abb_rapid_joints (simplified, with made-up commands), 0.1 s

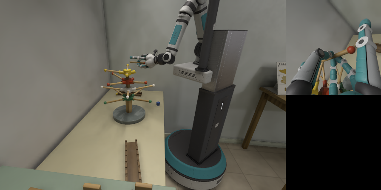R joints -82 18 141 -114 68 -5, 337 415 370, 91 35 -22, -29 15 -94, 7, tips 0 -11 145, 99 -32 141, 6 10 146, -6 10 145, -89 -29 145. Torso joints 700. Base. Camera -560 1008 576, 75 -52 -41, -57 -82 0
MoveAbsJ [-81.6,18.2,140.8,-113.5,67.7,-5.3], v10, fine, tool0;
g_MoveTo 6.5;
Set_thumb [0.0,-10.8,145.1];
Set_index [99.2,-32.1,140.5];
Set_middle [6.4,9.5,145.5];
Set_ring [-6.3,9.6,145.2];
Set_little [-89.4,-28.9,145.3];
Set_torso [700.2];
Set_base [0.0,0.0,0.0];

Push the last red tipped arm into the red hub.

MoveAbsJ [-86.8,22.4,141.6,-110.8,68.6,-14.4], v300, fine, tool0;
g_MoveTo 17.8;
Set_thumb [0.0,17.9,121.3];
Set_index [99.4,-32.8,139.7];
Set_middle [-6.9,-15.2,124.6];
Set_ring [7.7,-14.1,125.3];
Set_little [-89.1,-28.7,145.4];
Set_base [0.0,0.1,0.0];
